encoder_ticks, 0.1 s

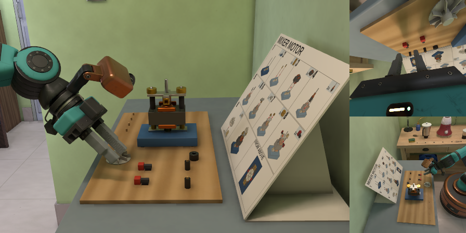R joints -23 -15 124 -42 42 65, 602 118 72, 67 -21 -71, 30 95 0, 31. Camera 691 -532 379, 5 94 -34, 100 -6 -3
1789,1876,3458,1568,2529,2786,31

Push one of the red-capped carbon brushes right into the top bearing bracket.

1837,1848,3514,1568,2379,2687,31
